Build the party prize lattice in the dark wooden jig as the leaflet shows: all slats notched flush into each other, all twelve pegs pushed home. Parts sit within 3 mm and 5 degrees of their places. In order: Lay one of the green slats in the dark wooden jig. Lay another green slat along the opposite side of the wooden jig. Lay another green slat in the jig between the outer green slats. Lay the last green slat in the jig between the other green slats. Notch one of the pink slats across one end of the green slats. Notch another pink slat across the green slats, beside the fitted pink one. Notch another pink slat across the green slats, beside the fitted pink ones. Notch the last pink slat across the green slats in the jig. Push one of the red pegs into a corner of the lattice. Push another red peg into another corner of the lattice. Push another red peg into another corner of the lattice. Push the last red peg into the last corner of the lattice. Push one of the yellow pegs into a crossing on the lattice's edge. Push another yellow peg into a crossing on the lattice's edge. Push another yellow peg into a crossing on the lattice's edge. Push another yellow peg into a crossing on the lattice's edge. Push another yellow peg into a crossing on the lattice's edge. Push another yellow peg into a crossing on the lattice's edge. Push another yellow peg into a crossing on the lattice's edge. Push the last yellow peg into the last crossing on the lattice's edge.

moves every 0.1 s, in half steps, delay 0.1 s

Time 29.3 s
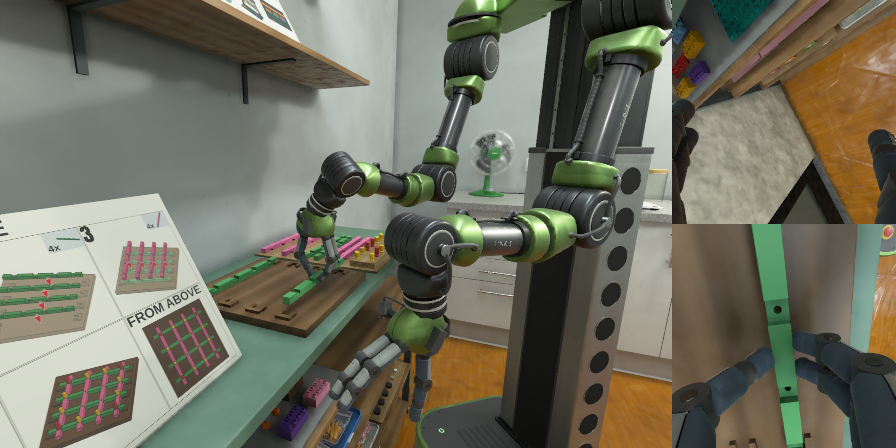C512 R490572440503600499591497460011t500485645i512513647m488514647e567525493 L517590357455586476576551540126t500575645i512426647m488426647e606531403

hold
hold
R502500502
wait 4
R501498504
hold
hold
hold
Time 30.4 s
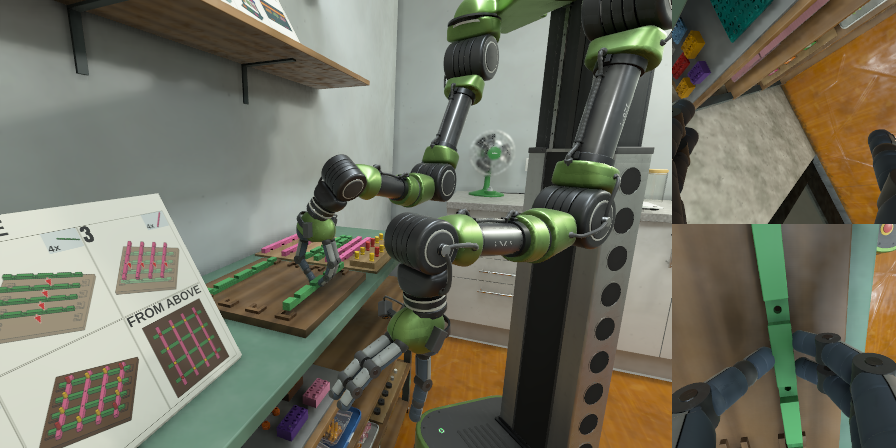C512 R490573438503600499591496460011t500485645i512513647m488514647e567524491 L517590357455586476576551540126t500575645i512426647m488426647e606531403

hold
R502502502500502500500
R500504502500504500500
R500508500
R500510500
R502512502
R502512502
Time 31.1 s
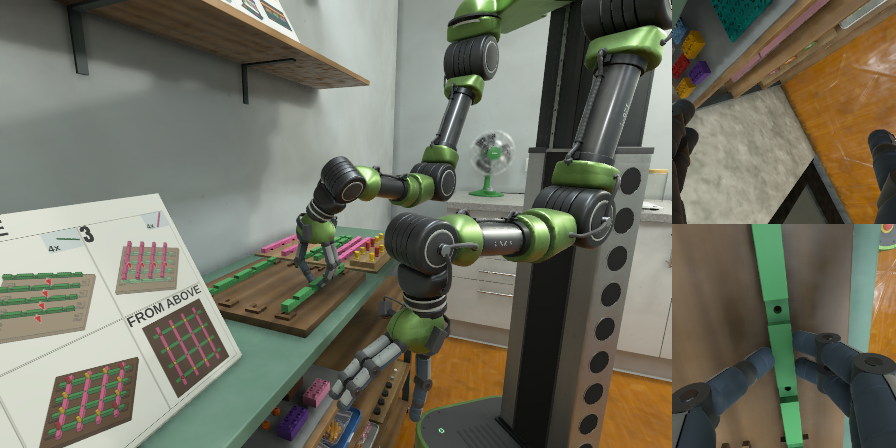C512 R490575438503600499591496458011t500485645i512513647m488514647e566524491 L517590357455586476576551540126t500575645i512426647m488426647e606531403

R502512502
R502510502
R502508502
hold
hold
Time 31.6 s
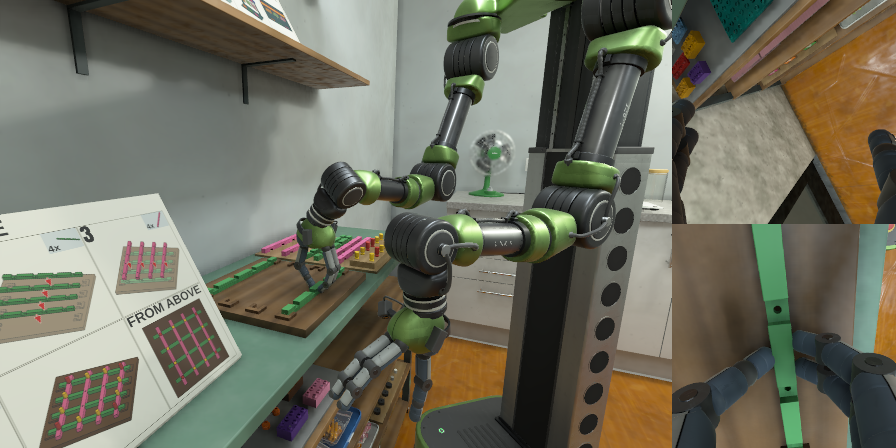C512 R490577438503600499591496458011t500485645i512513647m488514647e566524491 L517590357455586476576551540126t500575645i512426647m488426647e606531403

hold
Rt500504499i500496499m500497499
Rt500501500i500500501m500500501
Rt500498500i500502500m500502500
Rt500497500i500503500m500503500
Rt500496499i500504499m500504499
Rt500497500
Ri500503500
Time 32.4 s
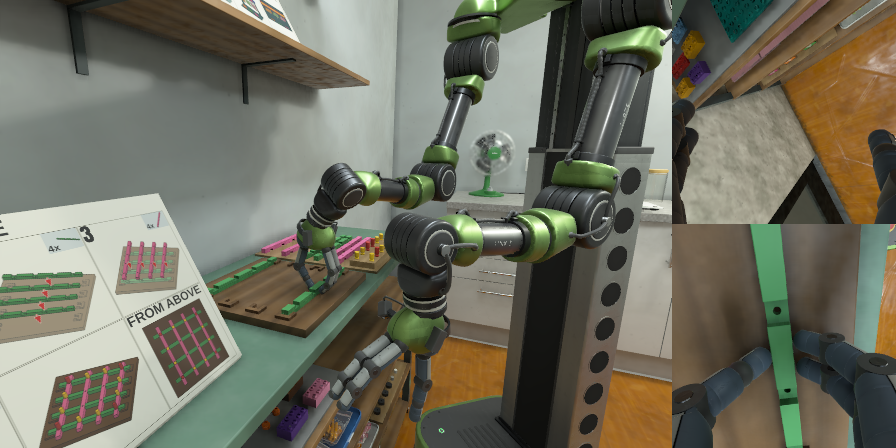C512 R490578438503600499591496458018t500481645i512517647m488517647e567524491 L517590357455586476576551540126t500575645i512426647m488426647e606531403

Ri500503500
R500488502i500502500
R501468504
R502458524i500500499
R503464560
R504478598
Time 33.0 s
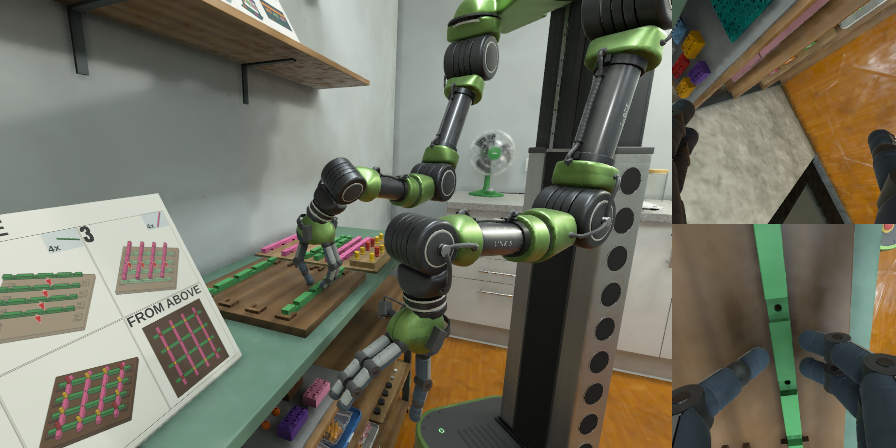C512 R490574438503600498591496458022t500480646i512520647m488519646e567524492 L517590357455586476576551540126t500575645i512426647m488426647e606531403

R504488625500502502500
R504494637
R505498641502502502500
R505500641
R505500641
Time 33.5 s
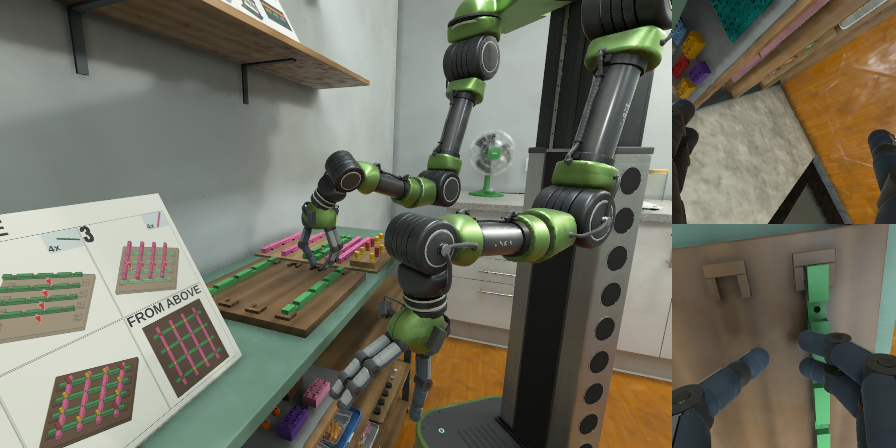C512 R490571462502600498590497457022t500480646i512519646m488519646e574530505 L517590357455586476576551540126t500575645i512426647m488426647e606531403

R505500641502502502500
R505498641
R507498641
R507498641
R507500641502502502500
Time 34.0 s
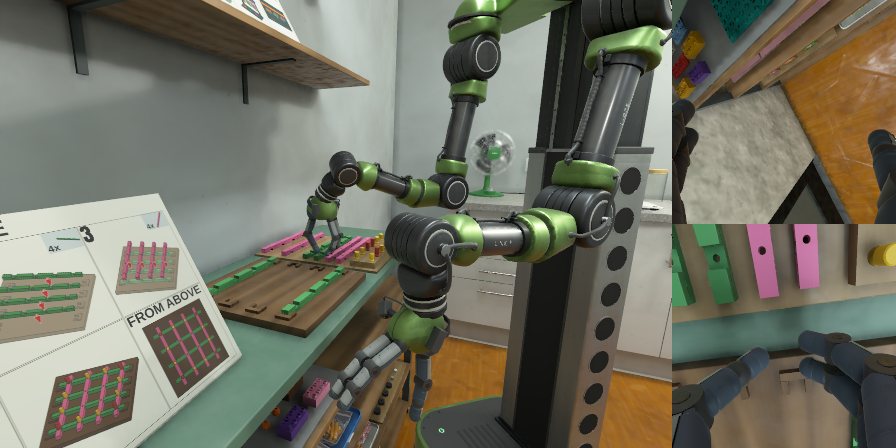C512 R491571491502600499590498456022t500480646i512519646m488519646e584533516 L517590357455586476576551540126t500575645i512426647m488426647e606531403

R505500641
R504498639
R506498637500502502500
R505500629
R505504615502502502500
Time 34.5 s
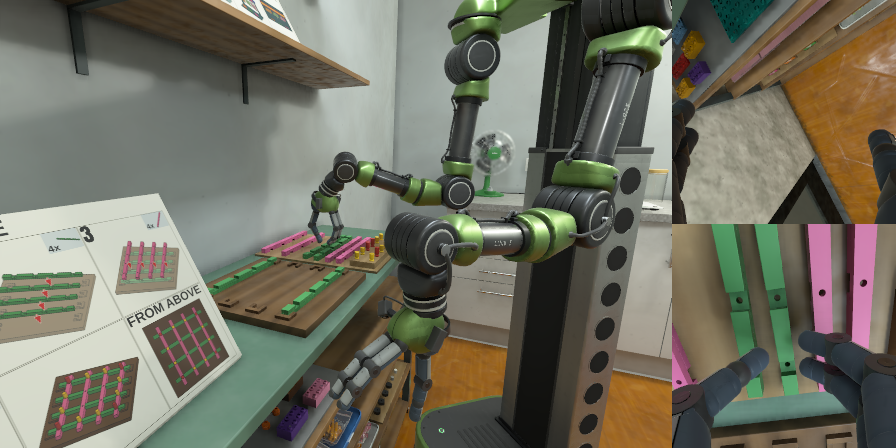C512 R492571520501600499590499456022t500480646i512519646m488519646e591534521 L517590357455586476576551540126t500575645i512426647m488426647e606531403

R505510588
R505518558502500502500
R503520532
hold
hold
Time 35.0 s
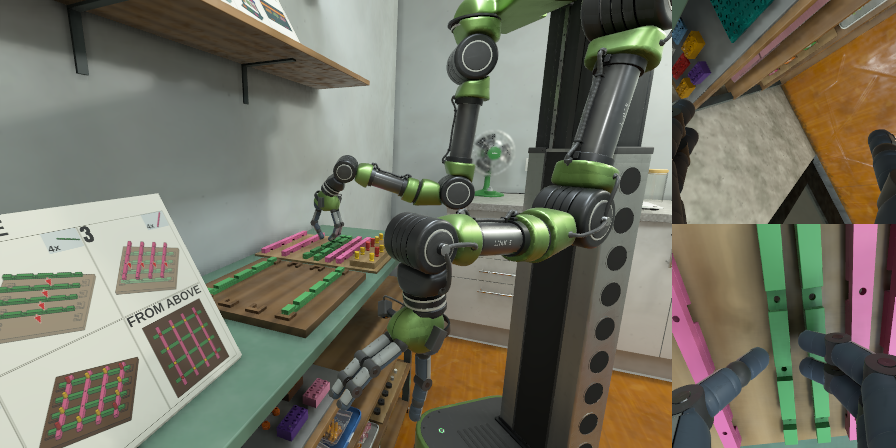C512 R492574537500600500589499455022t500480646i512519646m488519646e592534522 L517590357455586476576551540126t500575645i512426647m488426647e606531403

R502500502
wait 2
R502500500
R500504500
R500508500
R500510500
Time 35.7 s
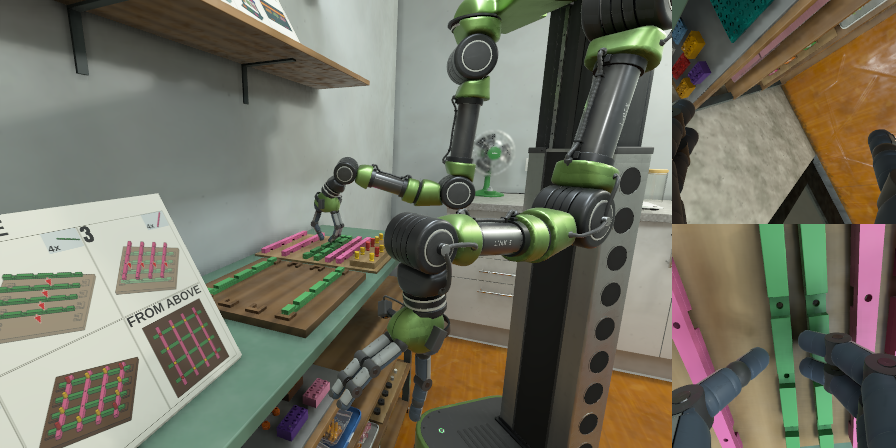C512 R492575538500600500589500455022t500480646i512519646m488519646e593534522 L517590357455586476576551540126t500575645i512426647m488426647e606531403

R502510500
R502508500
R500506502
R497502505
R493500505
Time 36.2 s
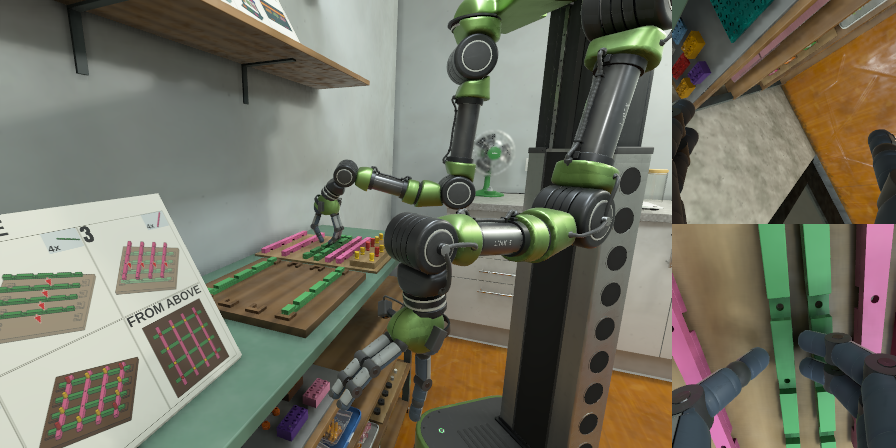C512 R492577538500600500589500455022t500480646i512519646m488519646e593534522 L517590357455586476576551540126t500575645i512426647m488426647e606531403

R491498505
R489500506
R491500507
R491500507
R491498507
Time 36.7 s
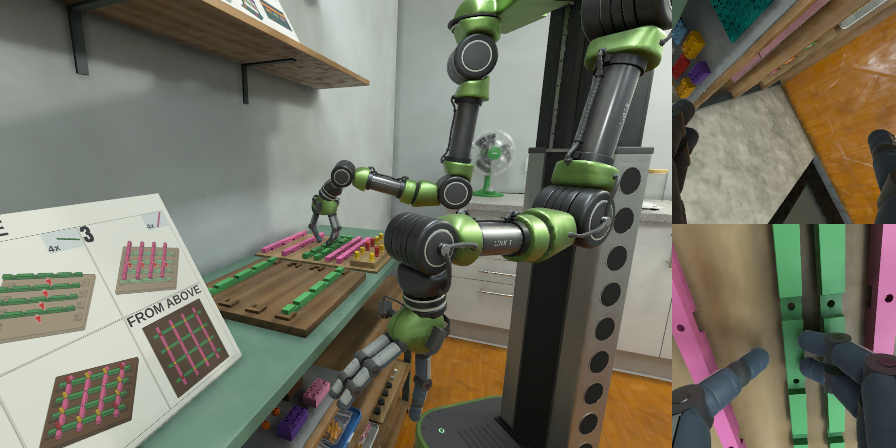C512 R490577539500600500589500455022t500480646i512519646m488519646e591534522 L517590357455586476576551540126t500575645i512426647m488426647e606531403

R491498505
Ri500499501
R500500500
R506502499
R508504499
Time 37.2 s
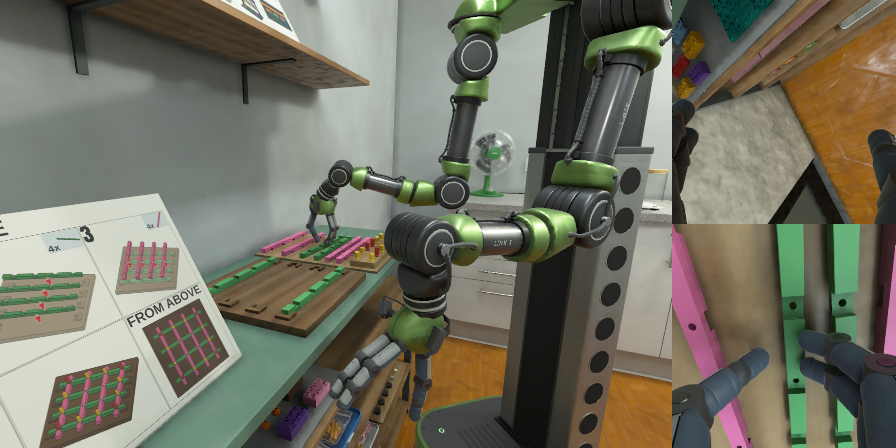C512 R488577540500600500589500455022t500480646i512519647m488519646e589534522 L517590357455586476576551540126t500575645i512426647m488426647e606531403

R506506499
R504508499
R504510499i500500499
R504510499
R504508497
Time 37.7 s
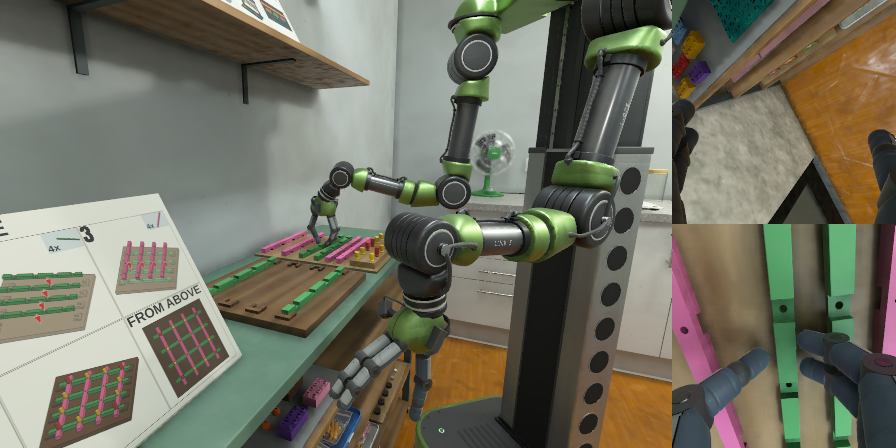C512 R489578539500600500589500455022t500480646i512519647m488519646e590534522 L517590357455586476576551540126t500575645i512426647m488426647e606531403

R506504497i500501500
hold
R504500499
hold
hold
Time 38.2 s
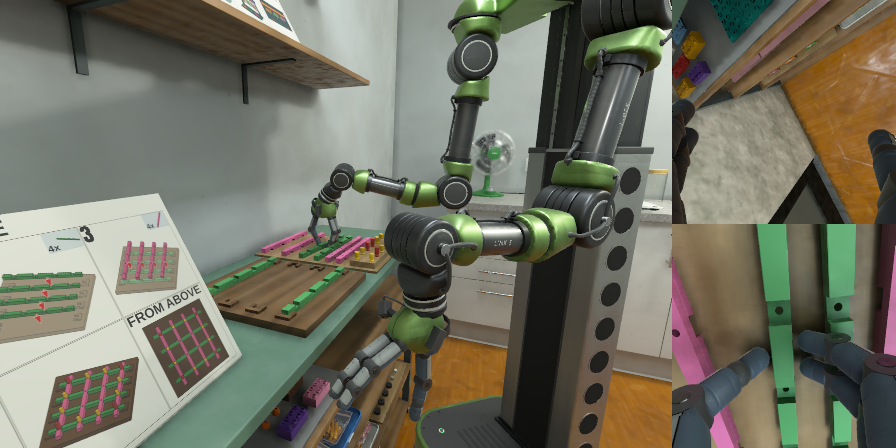C512 R490580539500600500589500455022t500480646i512519646m488519646e591534522 L517590357455586476576551540126t500575645i512426647m488426647e606531403

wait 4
Rt500505500i500496500m500496500
hold
Rt500505500i500496500m500496500
Rt500505500i500496500m500496500
Rt500501500i500496500m500496500
Rt500502499i500499500m500499500
Rt500505498i500498499m500498499
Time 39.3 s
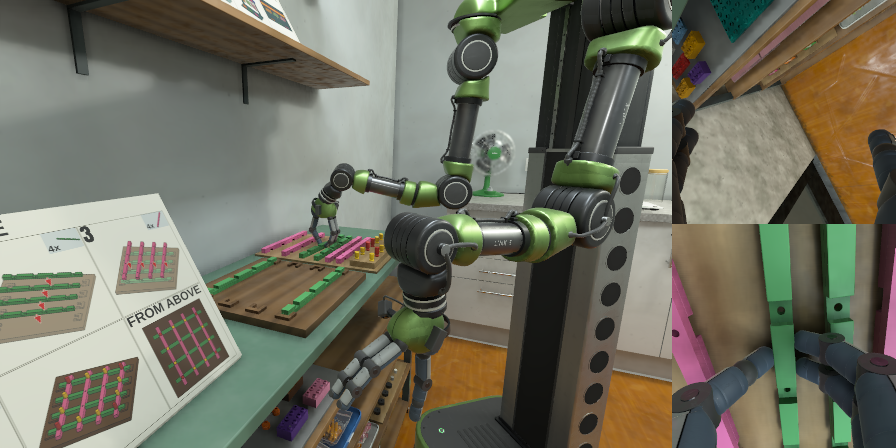C512 R490580539500600500589500455013t500485646i512515647m488515647e591534522 L517590357455586476576551540126t500575645i512426647m488426647e606531403

R502500500t500509496i500496498m500496498
Ri500495498m500495498
Ri500494498m500494498
R502490500t500507498
R502474500i500493498
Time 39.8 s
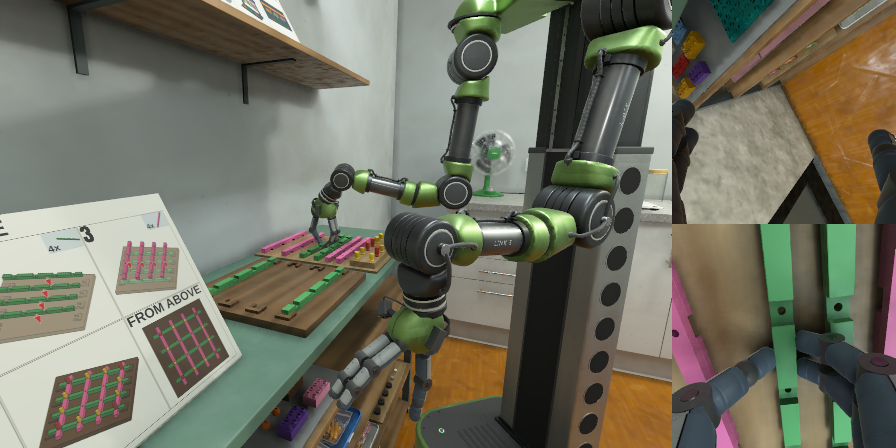C512 R490580539500600500589500455012t500486645i512515647m488515647e591534522 L517590357455586476576551540126t500575645i512426647m488426647e606531403

R498458484
R494452456
R489458423
R484474395500498498500
R480486378
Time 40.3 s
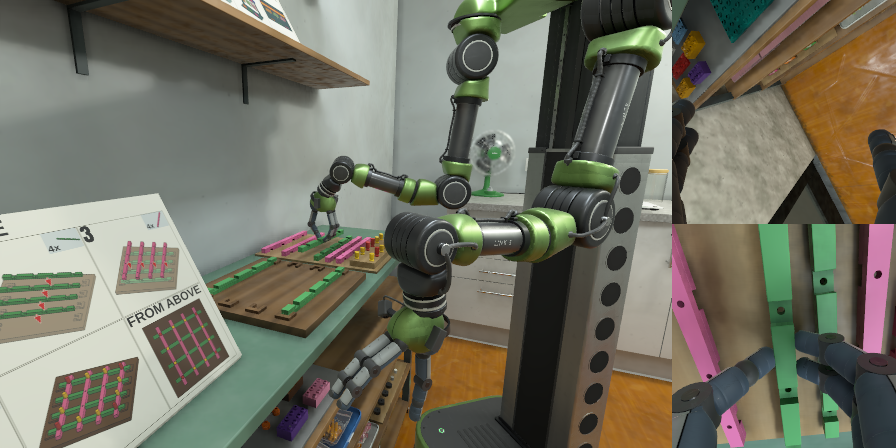C512 R489573533500600500589500455012t500486645i512515647m488515647e589534522 L517590357455586476576551540126t500575645i512426647m488426647e606531403

R480494367498498498500
R480496365498498498500
R480498365
R478498366498498498500
R480498363498498498500
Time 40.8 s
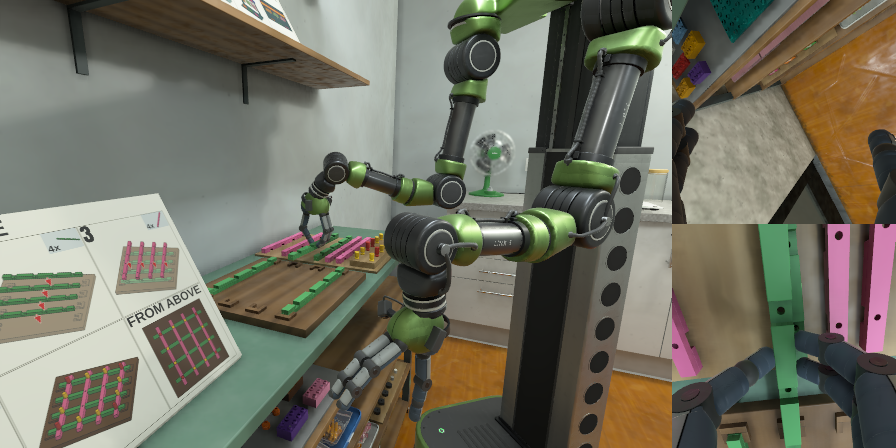C512 R484571507501600500590499456012t500486645i512515647m488515647e582533518 L517590357455586476576551540126t500575645i512426647m488426647e606531403

R480498363498496498500
R480498365
R478498366
R478498366498498498500
R480498365
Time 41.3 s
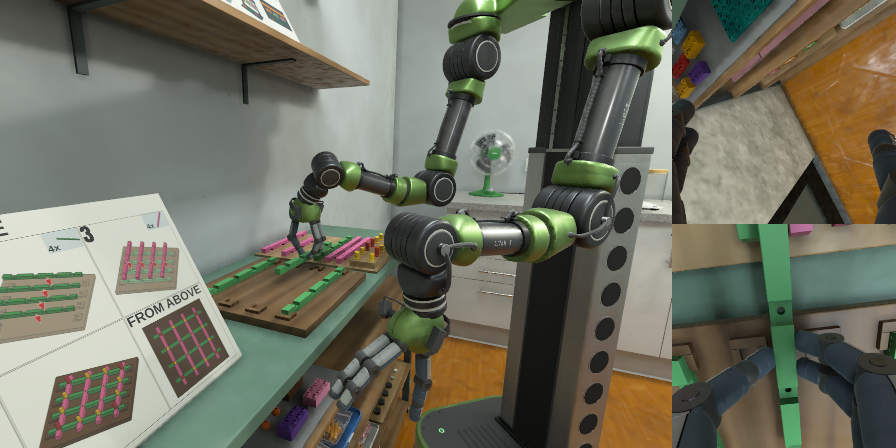C512 R479572478503600499591497458012t500486645i512515647m488515647e571530508 L517590357455586476576551540126t500575645i512426647m488426647e606531403

R481498369498498498500
R482498381
R485498397498498500500
R488502419498498500500
R494508444
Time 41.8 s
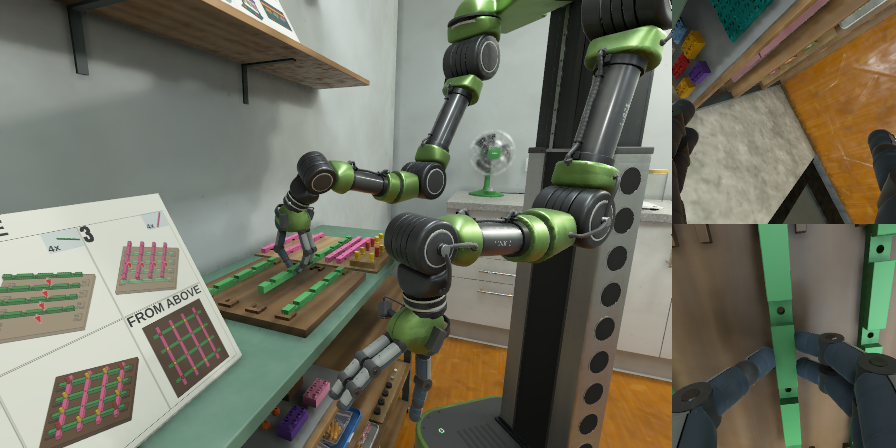C512 R475572452504600499591496459012t500486645i512515647m488515647e560523495 L517590357455586476576551540126t500575645i512426647m488426647e606531403

R497510468
hold
hold
hold
hold
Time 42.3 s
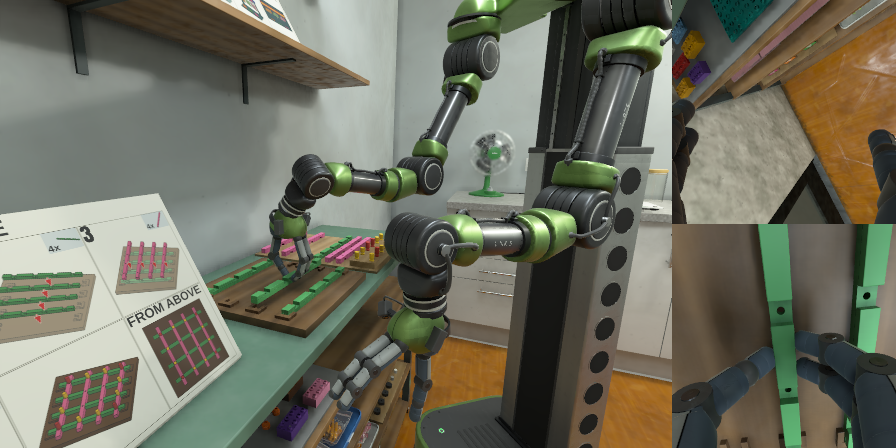C512 R474573445504600498591496460012t500486645i512515647m488515647e557520491 L517590357455586476576551540126t500575645i512426647m488426647e606531403

R502500502
R500504502
R500506502502498500500
R500510502
R500510502
R502512502500500500500
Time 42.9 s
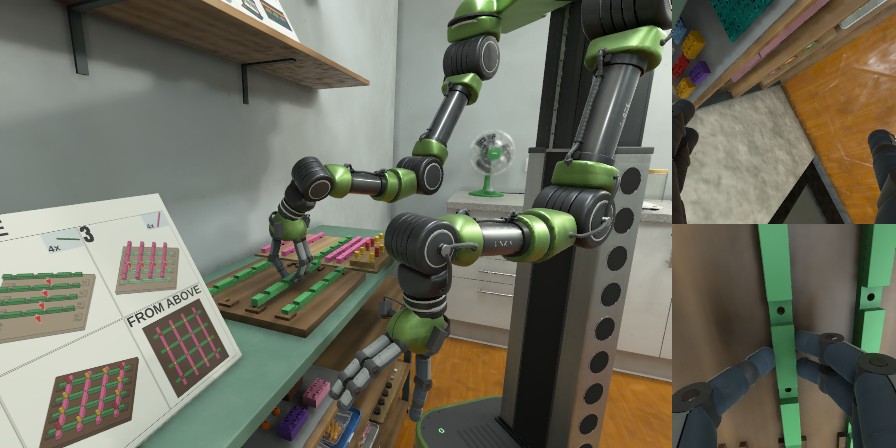C512 R474575445504600499592496460012t500486645i512515647m488515647e557519490 L517590357455586476576551540126t500575645i512426647m488426647e606531403

R502510502
R502512502
R502510502
hold
hold
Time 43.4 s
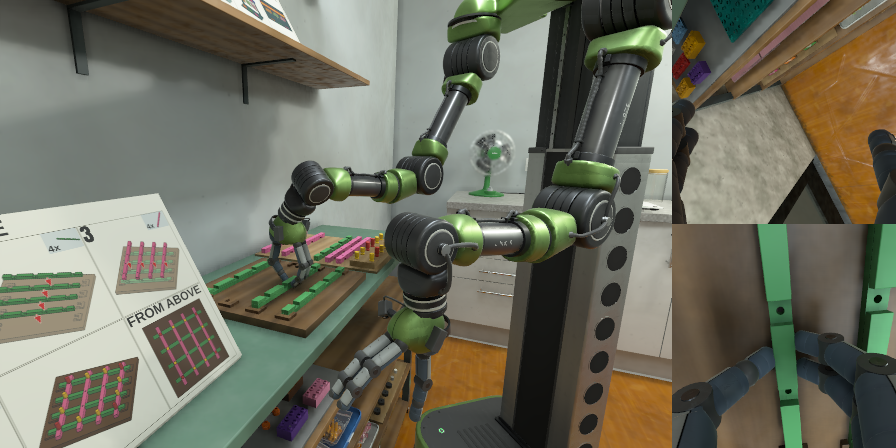C512 R474577445504600499592496460011t500486645i512515647m488515646e557519490 L517590357455586476576551540126t500575645i512426647m488426647e606531403

R500498502
R502498502
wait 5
R502496502502500500500
R503490504504502499500
hold
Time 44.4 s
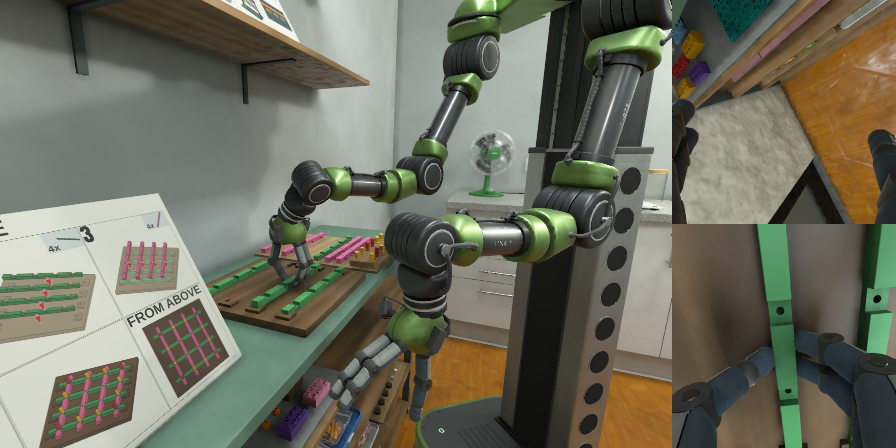C512 R474577445504600499592496460012t500486645i512515647m488515646e557519490 L517590357455586476576551540126t500575645i512426647m488426647e606531403

R502492502t500506498i500493497m500493497
R502500502
R502506502
R502510502
R502512502
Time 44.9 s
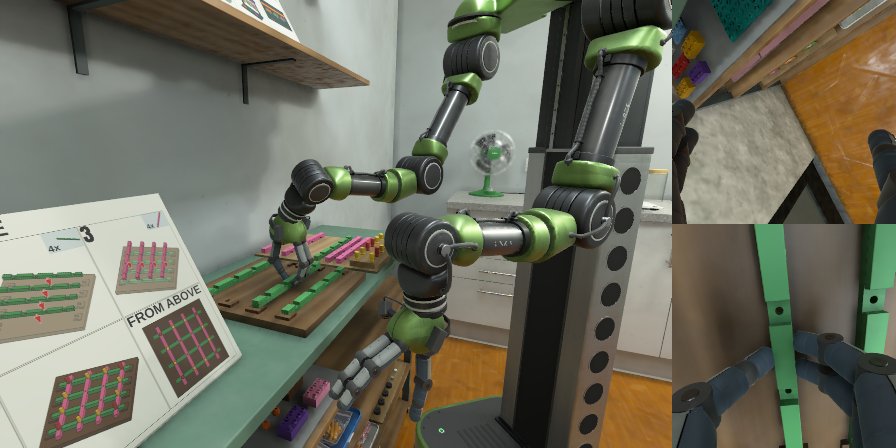C512 R474576445504600501591496459012t500485646i512514646m488514646e557519490 L517590357455586476576551540126t500575645i512426647m488426647e606531403

hold
R502508502
R500498502i500495499m500495499
hold
hold
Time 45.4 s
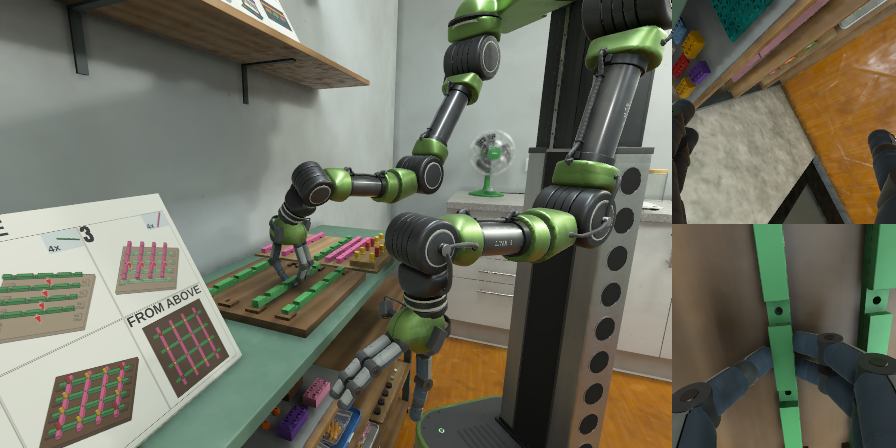C512 R474577445504600501591497459011t500485646i512514646m488514646e556519490 L517590357455586476576551540126t500575645i512426647m488426647e606531403

hold
R502498502
hold
R504496501
R502494502502500500500
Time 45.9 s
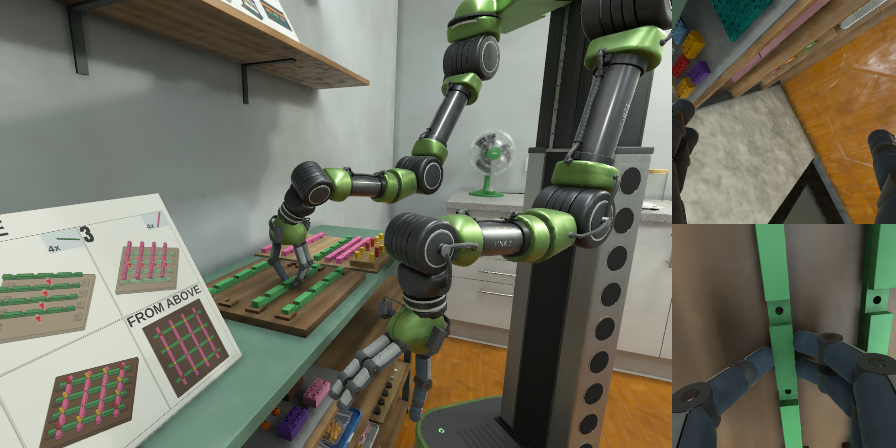C512 R474577445504600501591496459012t500485646i512514646m488514646e556519490 L517590357455586476576551540126t500575645i512426647m488426647e606531403

R502492502
R502488500504500501500
hold
R502492502
R502498502
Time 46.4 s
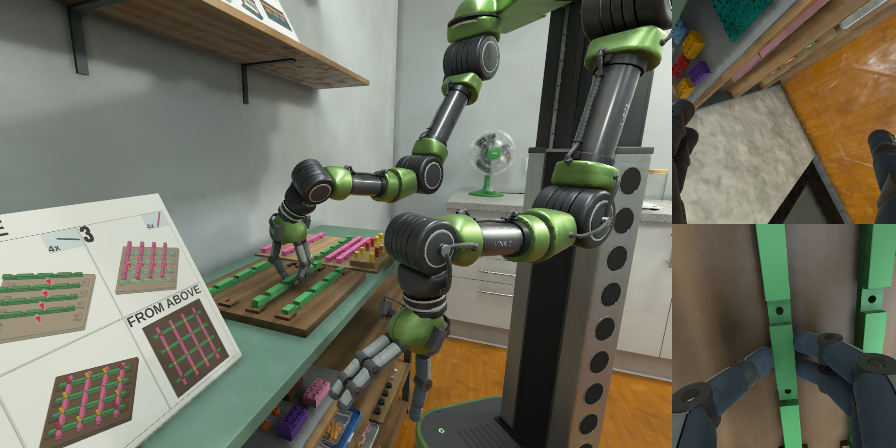C512 R474575445504600503591497459012t500485646i512514646m488514646e556519489 L517590357455586476576551540126t500575645i512426647m488426647e606531403

R502504502
R502508502
R500512502
R500510502
hold
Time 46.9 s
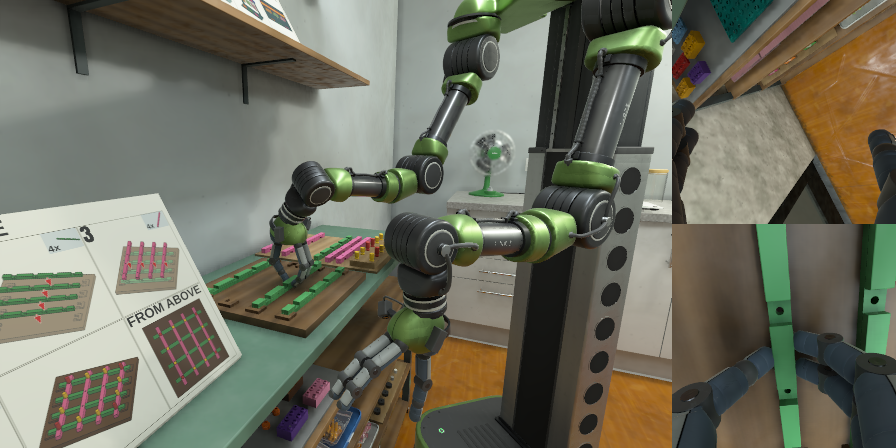C512 R474577445504600503591498459012t500485646i512514646m488514646e557519489 L517590357455586476576551540126t500575645i512426647m488426647e606531403

hold
hold
hold
R503498504498500500500
R503494504496498503500
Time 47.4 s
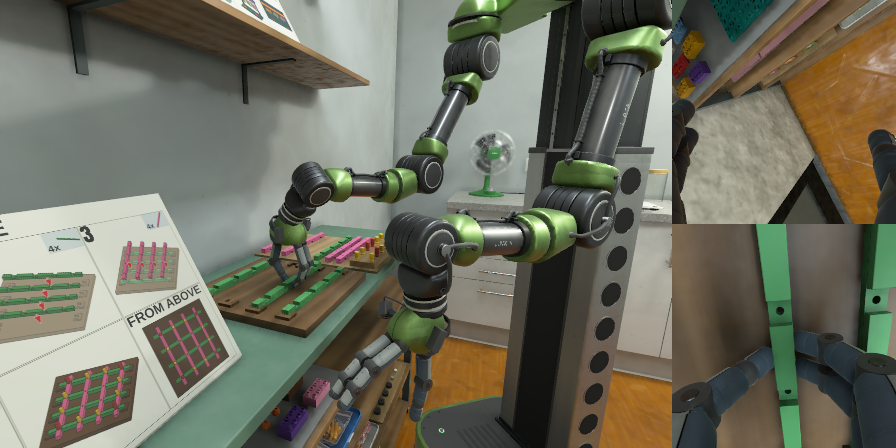C512 R474577445504600503591498459012t500486646i512514646m488514646e556519489 L517590357455586476576551540126t500575645i512426647m488426647e606531403

R503490504
R501488504496498503500
hold
R502498502
R502504502
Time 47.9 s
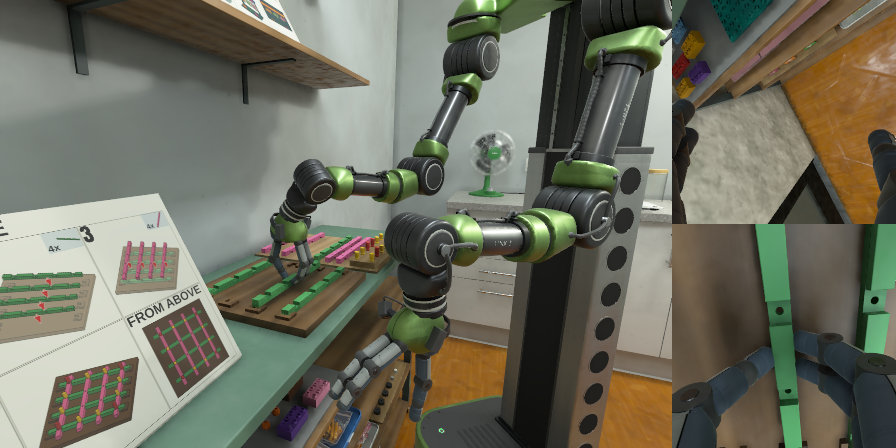C512 R474575445502600501592498460012t500485646i512514647m488514646e558520490 L517590357455586476576551540126t500575645i512426647m488426647e606531403

R502510502
R502512502
R502510502
hold
R502506502
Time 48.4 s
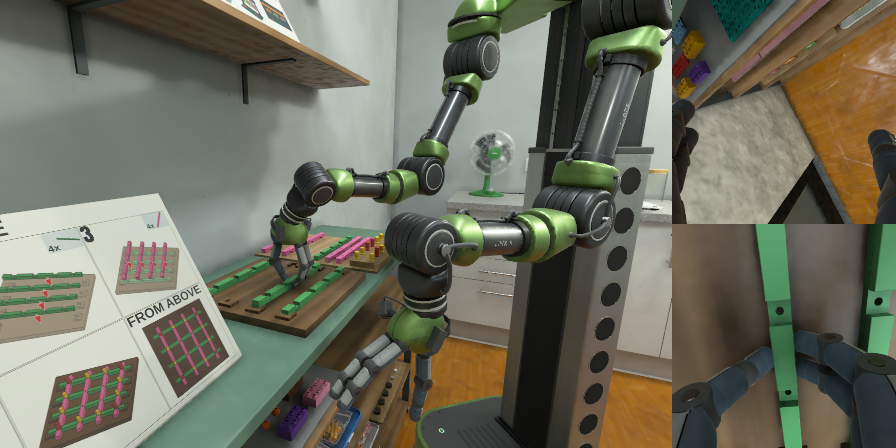C512 R474577445502600501592498460012t500485646i512514646m488514646e558520490 L517590357455586476576551540126t500575645i512426647m488426647e606531403

hold
R500498502
hold
hold
hold
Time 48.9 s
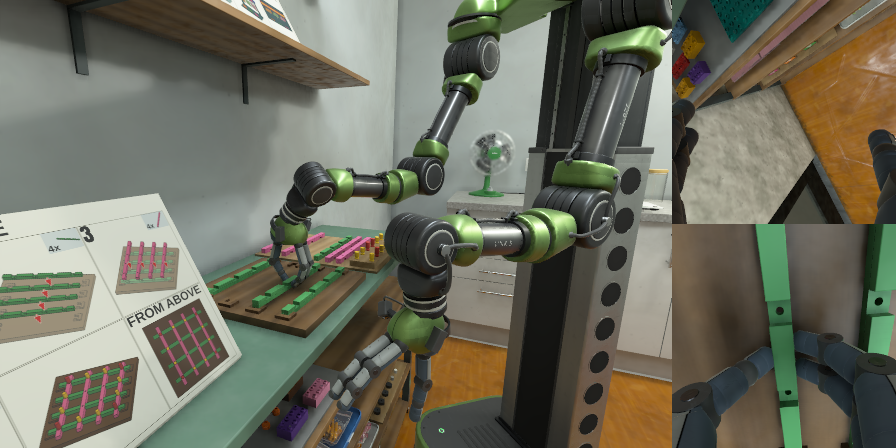C512 R474577445502600501592498460012t500485646i512514646m488514646e557520490 L517590357455586476576551540126t500575645i512426647m488426647e606531403

hold
hold
R502496502502500500500
R504492499504502499500
R502488500
R502490500
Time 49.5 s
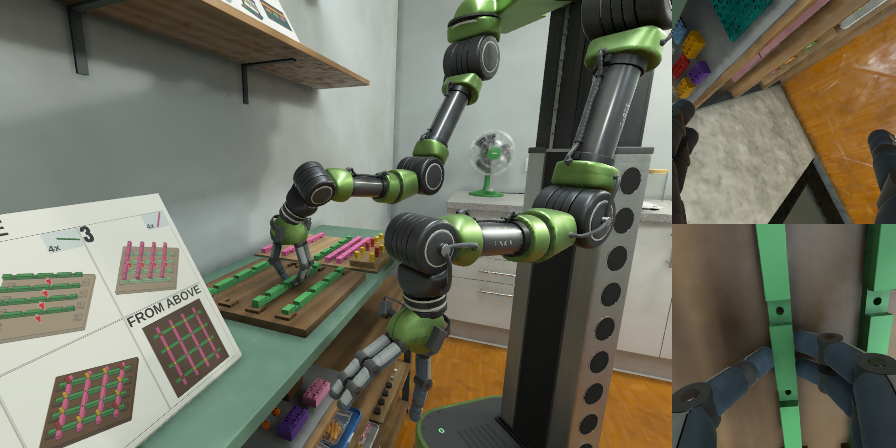C512 R474576445503600502592498460012t500485646i512514647m488514646e557519490 L517590357455586476576551540126t500575645i512426647m488426647e606531403

R502496502502500500500
R502502502
R502508502
R500512502
R502512502
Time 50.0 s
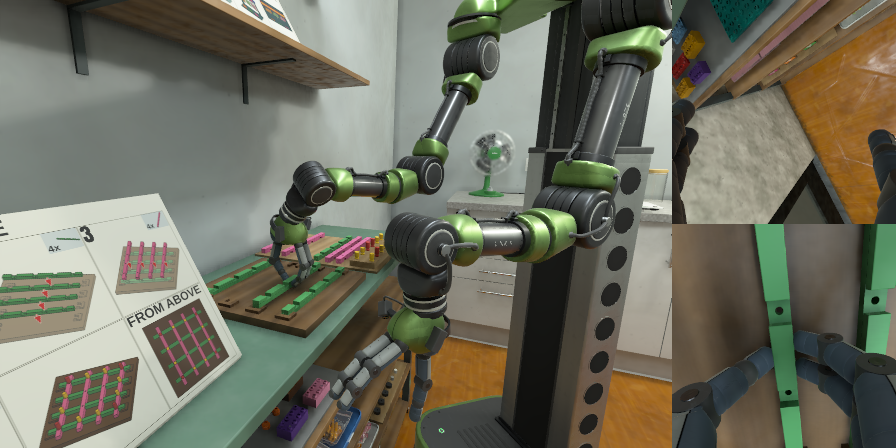C512 R474577445503600503592499460012t500485646i512514647m488514646e557519489 L517590357455586476576551540126t500575645i512426647m488426647e606531403

hold
hold
R502502502
R500498502
R500498502500502500500
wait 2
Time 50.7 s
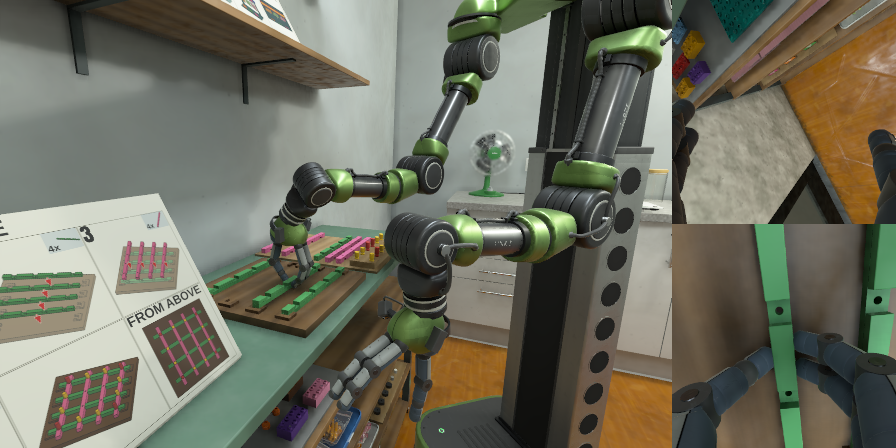C512 R474577445503600503591499460012t500486646i512514646m488514646e557519489 L517590357455586476576551540126t500575645i512426647m488426647e606531403

hold
hold
R501500504
R501502504500502500500
hold
R500502502
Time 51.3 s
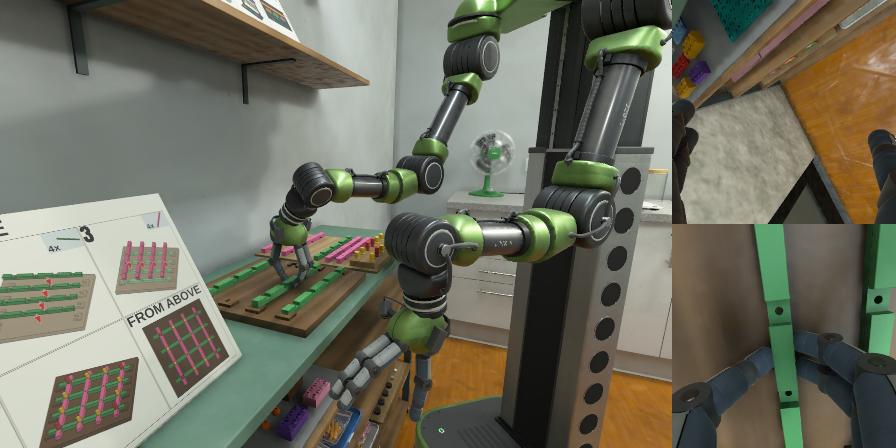C512 R474577445503600503591499459012t500485646i512514646m488514646e557519489 L517590357455586476576551540126t500575645i512426647m488426647e606531403

hold
hold
R500500502
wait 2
Ri500494497
R500502502
hold
R502502502
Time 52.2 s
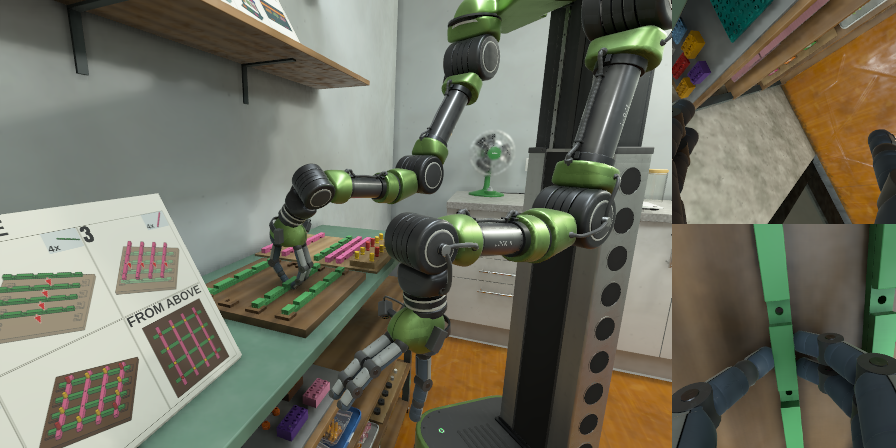C512 R474578445503600503591499458011t500486645i512514646m488515646e556519489 L517590357455586476576551540126t500575645i512426647m488426647e606531403

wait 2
Rt500503499i500497499m500497499
Rt500501500i500500501m500499500
Rt500498500i500502500m500502500
Rt500497500i500503500m500503500
Rt500495500i500504499m500504500
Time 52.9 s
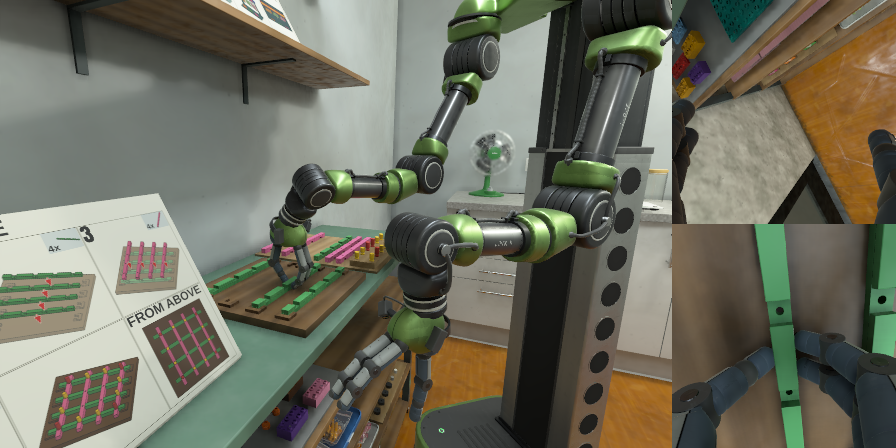C512 R474578445502600503591499458014t500485645i512516646m488516647e557519489 L517590357455586476576551540126t500575645i512426647m488426647e606531403

Rt500490500i500508500m500509500
Rt500486500m500512500
Rt500486500i500506500m500512500
Rt500489500i500503500m500510500
Rt500493501
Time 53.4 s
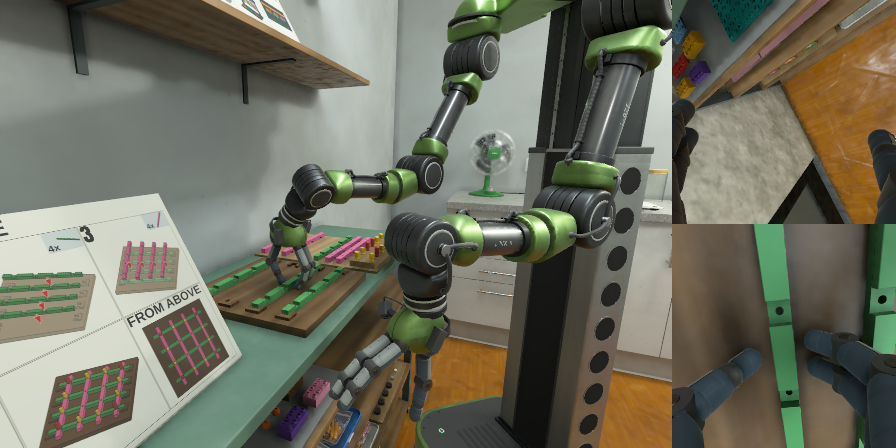C512 R474578445503600503591499458036t500472645i512524646m488526646e557519489 L517590357455586476576551540126t500575645i512426647m488426647e606531403

R502490502t500499500i500499500m500501500
R503470504t500506500i500497500m500495500
R508460525t500510498i500494499m500492499
R520464564i500495499
R531478603498500500500t500499501i500503501m500500501
